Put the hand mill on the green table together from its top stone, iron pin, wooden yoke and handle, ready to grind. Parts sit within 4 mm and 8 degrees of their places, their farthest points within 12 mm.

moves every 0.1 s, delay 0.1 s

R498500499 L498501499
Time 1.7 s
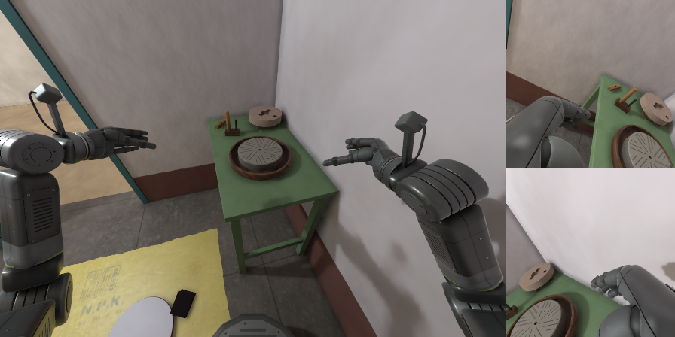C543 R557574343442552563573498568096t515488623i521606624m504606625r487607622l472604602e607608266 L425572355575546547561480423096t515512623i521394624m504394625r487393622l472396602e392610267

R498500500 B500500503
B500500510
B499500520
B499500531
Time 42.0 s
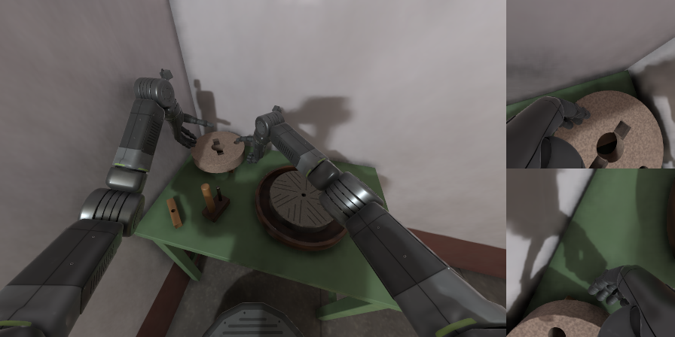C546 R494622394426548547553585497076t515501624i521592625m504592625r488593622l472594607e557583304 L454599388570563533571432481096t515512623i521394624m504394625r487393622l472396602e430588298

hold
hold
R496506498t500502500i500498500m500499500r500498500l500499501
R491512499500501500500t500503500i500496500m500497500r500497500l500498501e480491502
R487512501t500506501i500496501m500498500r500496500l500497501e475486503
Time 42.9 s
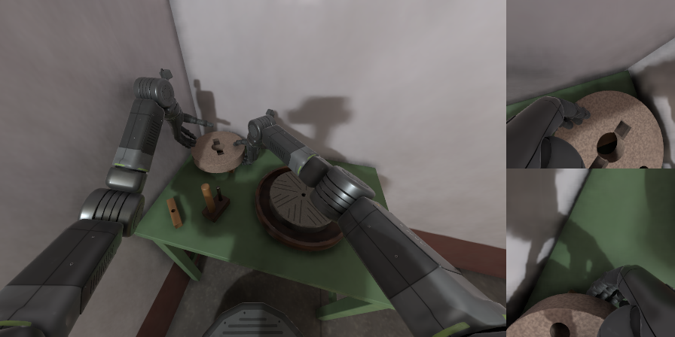C546 R488626396426548547553585497059t516513625i521585626m504588625r488589622l472591609e551579305 L454599388570563533571432481096t515512623i521394624m504394625r487393622l472396602e430588298

Rt499500500i500501500m500497500r500497500l500496501
Rt500503500m500495500r500495500l500493501
Rt500504500m500495500r500495500
Rt500504500m500495500r500495500l500496500
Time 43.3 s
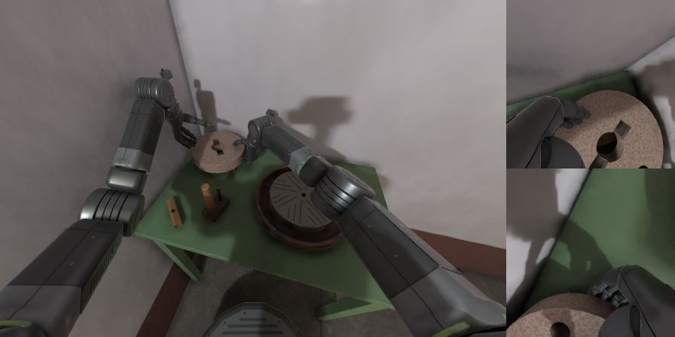C546 R488626396426548547553585497055t515515624i521587625m504583625r488585622l472584610e551579305 L454598388570563533571432481096t515512623i521394624m504394625r487393622l472396602e430588298

Rt500503500m500495500r500495500l500497499
Rm500495500r500495500l500497500
Rt500499500m499500500r500495500l500496500
Rt501516497i500491500m500496499r500498500l500499500
Rt503535490i500481498m500491498l501499500
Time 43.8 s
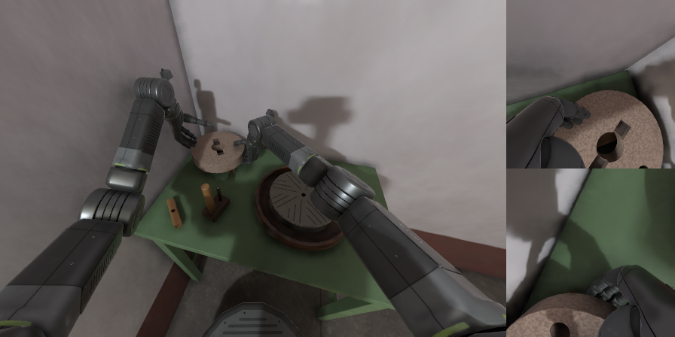C546 R488626396426548547553585497051t515516624i521585626m504581625r488578622l472581609e551579305 L454598388570563533571432481096t515512623i521394624m504394625r487393622l472396602e430588298

Rt505547481i499474496m501486496l501498500
Rt504544483r500492499l500496500
Rt504545482i499472495m501483496
hold
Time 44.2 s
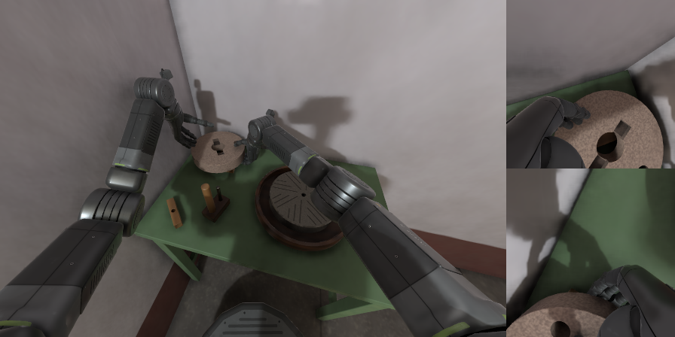C546 R488626396425547547552585498046t516520624i521584626m504579625r488577622l472581609e552580305 L454598388570563533571432481096t515512623i521394624m504394625r487393622l472396602e430588299

Rt504545481r500492499l501495500
hold
hold
R504496498
R507493497
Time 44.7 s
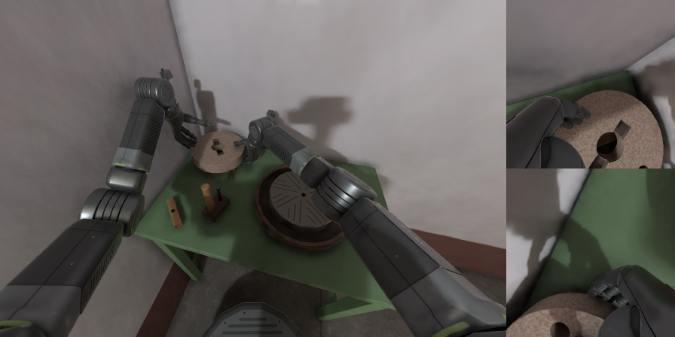C546 R488626396425546547552585498046t516520624i520583626m504579625r487576622l472580609e552580305 L454598388570563533571432481096t515512623i521394624m504394625r487393622l472396602e430588298

R511493496
R516493495
R520493495t503545481r501492498l501495501e506494503
R523493495t504545480
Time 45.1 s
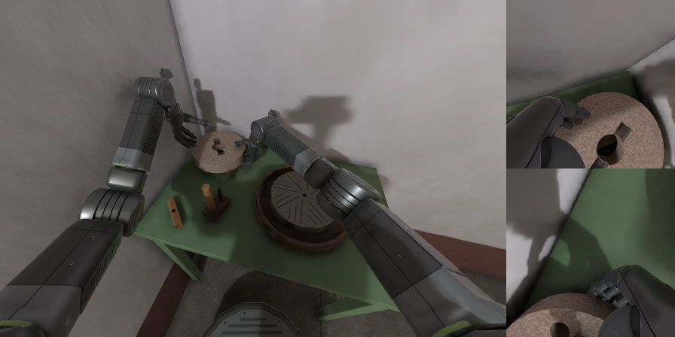C546 R491625394425546547551586498045t516521624i520583626m504579626r487577622l472580609e559582304 L454598388570563533571432481096t515512623i521394624m504394625r487393622l472396602e431588298

R521493496
R517494497l501497500
R514494497
R513494498
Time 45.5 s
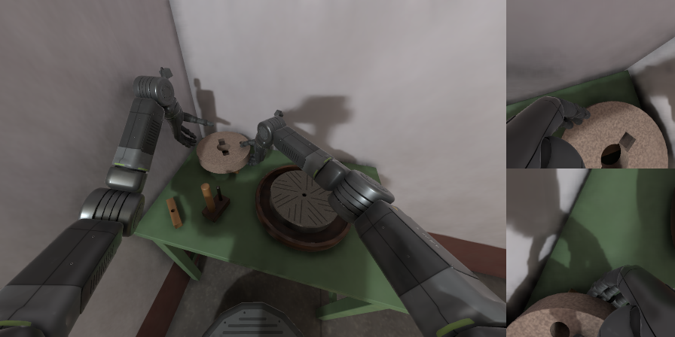C546 R495625393425546547551586498045t517521624i520583626m504579626r487577622l471580609e563583304 L454598388570563533571432481096t515512623i521394624m504394625r487393622l472396602e430588298

hold
hold
R508494498
hold
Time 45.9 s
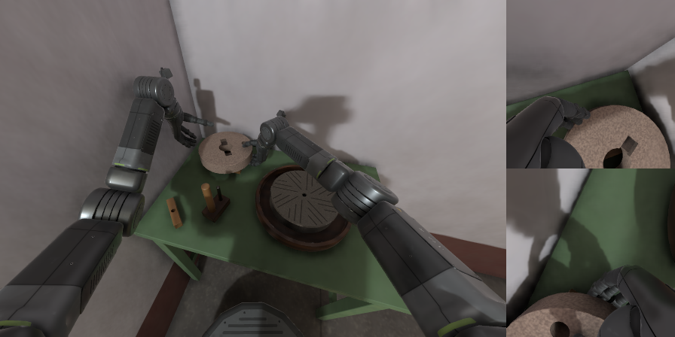C546 R497625393425546548551586498045t517522624i520584626m504579626r487577622l471581609e565583304 L454598388570563533571432481096t515512623i521394624m504394625r487393622l472396602e430588298

hold
R502494499
hold
Rt502538485i500475496m500485496r501493498 L501504498
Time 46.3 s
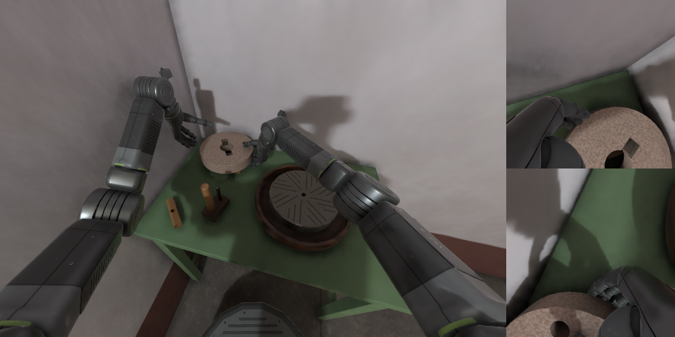C546 R498625393425546548551586498045t517522624i520584626m504580626r487578622l471581609e565583304 L454598388570563533571432481096t515512623i521394624m504394625r487393622l472396602e430588298

R502495498t501535487i500477496m500486496 L501511498500501500500
R501496498499500499500t501532489i500479497m501487496r501494499l501497500 L501520498
R501497498t501530490r501494499 L501527498500501500500
R501498497499500499500t500515497i500489500m501493499r500497499l501498500 L501532497500502500500
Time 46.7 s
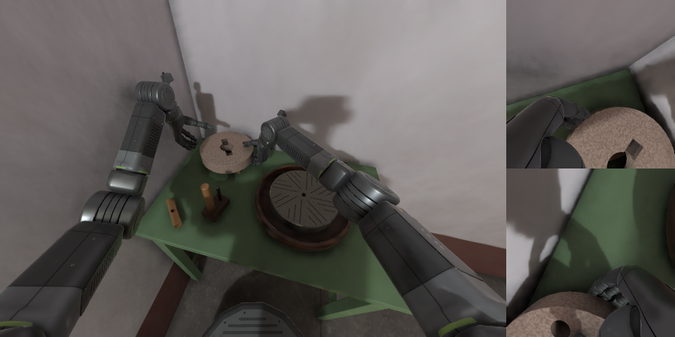C546 R498625393425546548551586498045t517523623i520585625m503581626r487578622l471581609e565583304 L454604388570563532570432480096t515512623i521394624m504394625r487393622l472396602e430592296

R501499497499500499500t500499500i500499500m500499500r500499500l500499500 L501533498
Rt500498500i500501500m499501500r500501500l500501500 L501531500500501500500
R501501498499501499500t500498500i500501500m500501500r500502500l500501500 L503528505500501501500
R501501498499502499500t500498500i500501500m500501500r500502500l501501500 L505522510
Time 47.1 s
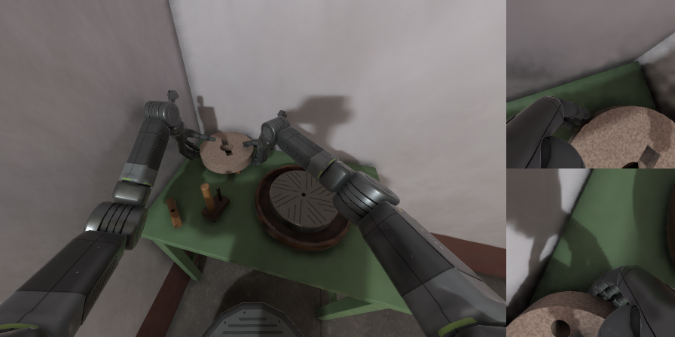C546 R498625394425546548551586498050t517521624i520588625m503583626r487580622l471583609e564583304 L454617388571563531570432479096t515512623i521394624m504394625r487393622l472396602e430597294

R501502498499502498500t500497500i500501500m500502500r500502500 L507517515
Rt499491500i500505500m500504499r501505499l501502501 L508511517
R501502498499501499500t499491500i501505500m501503499r501503499l502502501 L512506519
Rt499493501i501503500m501500500r501501500 L512503517
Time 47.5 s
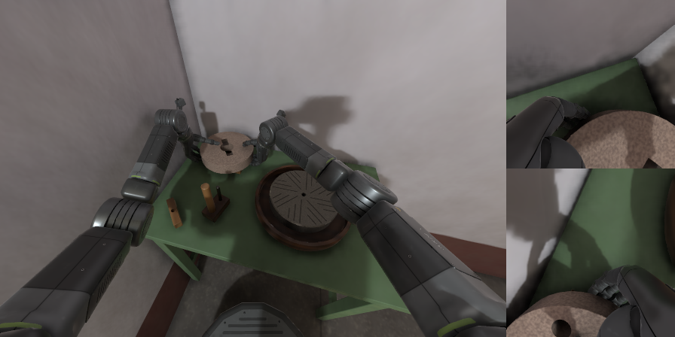C546 R497625394427547549552585496059t517515624i520591626m503586626r487584622l472586609e563583304 L456624395571564530570432479096t515512623i521393624m504394625r487393622l472396602e436592298

Rt499497501i501499500m501497500r500499500l500501500 L511500513
Ri500496500l500499500 L509499508i500504501
Ri500495500 Li500505502
Ri500495500 Li500506502
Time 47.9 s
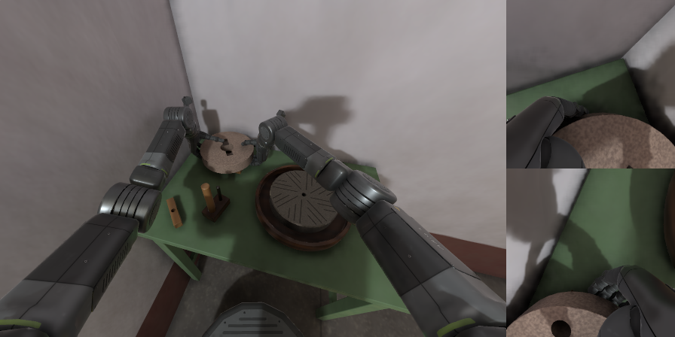C546 R497625394427548549553585496062t515510625i521591625m504584626r488584622l473586610e563582304 L459624400571564530570432479096t515512623i521391623m504394625r487393622l472395602e440586301

Ri500496500 Li500506503
Rt500504500i500496500m500495500r500495500l500497500 Li500508503
Ri500495500
Ri500501500m500495500r500495500l500497500 Li500509503
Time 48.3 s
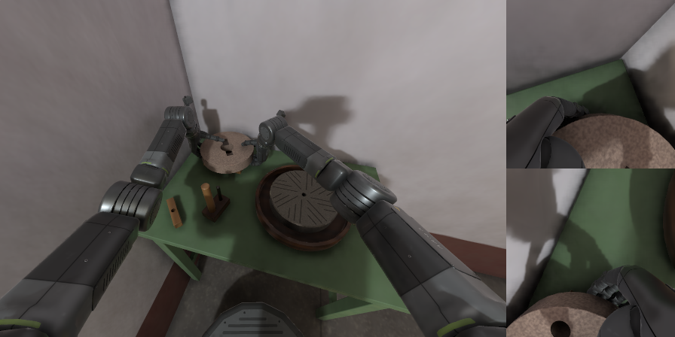C546 R498625394427548549553585495056t516513625i521586625m504581626r488580622l473583610e563583304 L459624400570564530571433479096t515512623i521391623m504394625r487393622l472395602e440586301

Rt499504500i500501500m500500499r500495500l500497500
Rt499504500m500501500r500495500l500497500 Li500509503
Rr500499500l500502500
Rt500503499i500498500m500499500r500501500l500501500 Li500509503
Rt501514498i500492500m500495499 Li500510503
Rt502524494i500486499m500492498r500497499l499500500
Rt502527493i500485499m500491498r500495499l500499500 Li500511503
Rt502527493i500484498m500490498 Li500510503
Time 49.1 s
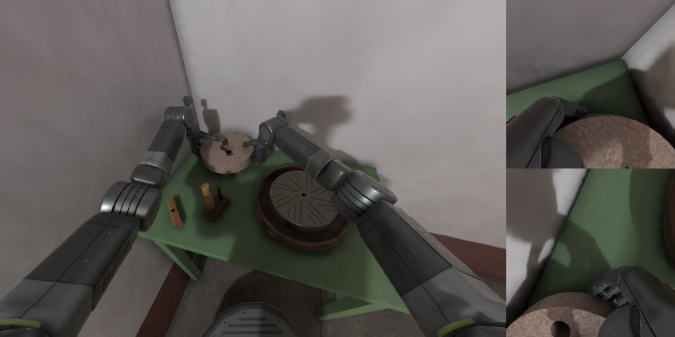C546 R498625394427547549553585496048t516519624i521585625m504580625r487578621l472583609e564583304 L459625400570564530571433479096t515512623i521393624m504394625r487393622l472395602e440586301

Ri500483498m500489498
Rt501526493r501495499l500498500
Ri500484499 Li499510503
Li499511503
hold
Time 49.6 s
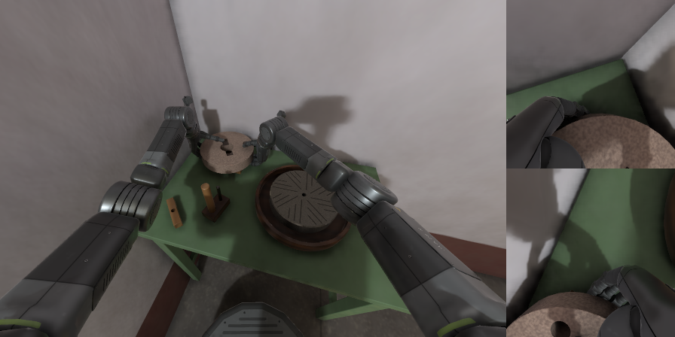C546 R498625394427547550552585496047t516519624i521584625m504579625r488577621l472582609e564583304 L459625400570564530571433479096t515512623i521394624m504394625r487393622l472395602e440586301

R501500498499500499500
Li500511503
Li500512503
L506497498i499513503
R498499499 L510496497i499514503
R494498500 L514494497i499515504
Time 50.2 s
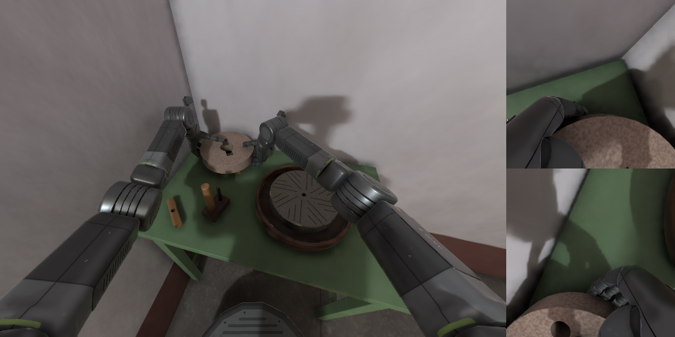C546 R498625394427547549552585496047t516519624i521584625m504579625r488577621l472582609e563583304 L459625400570564531571433479096t515512623i521394624m504394625r487393622l472395602e440586301

R491493500 L516488497i499515504
R489487500 L517481497
R489479500t500525494r500495500l501497500 L517473497501501498500
R489470498t502525494m501489498r500496500l500497501 L516465497l500504502
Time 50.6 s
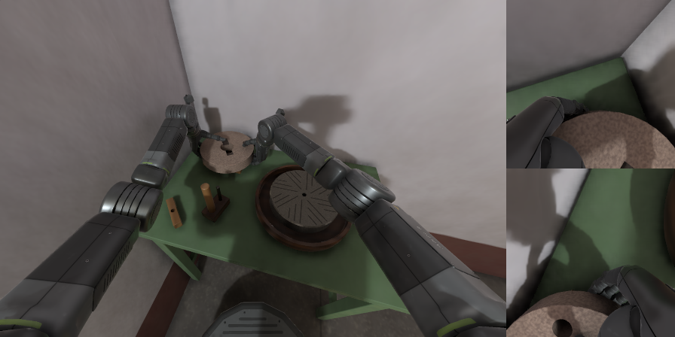C547 R498624393428549549554584494048t515523623i521588625m503583626r488581622l473587608e563581303 L461622399570565530571433480096t515512623i522387621m504392625r486389620l471392600e440586299

R488462496r500496500 L516459497r501506502l501505503
R487460496 L515455497i497522506m501505501r502508503l501505503
R487463496r500496499l500494501 L514458496m501506501r502509503l501507504
R487467497 L514462497r502510503
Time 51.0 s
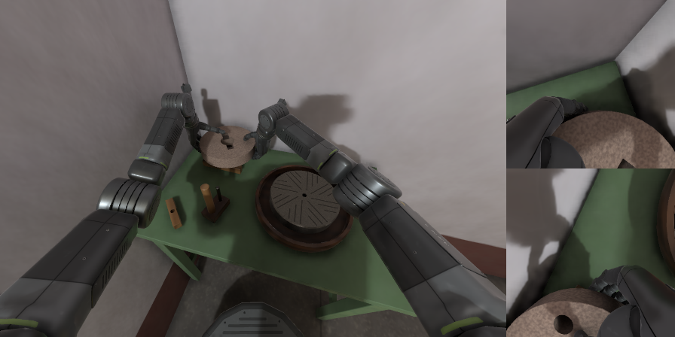C547 R498614393428549549554584495048t516526623i522592625m504585626r487584622l473589608e564577305 L461612398570564530571432480096t515512623i522386621m503390625r486387619l471392600e440583301

R487470498 L514466498m502507501r503512504
R487472498e476478505 L514468498m502508501r503512504l502508505
R487474496r500496500e476478504 L514469498r503512504
R487475496e475481504 L515471497m502508501r503513504l502508505
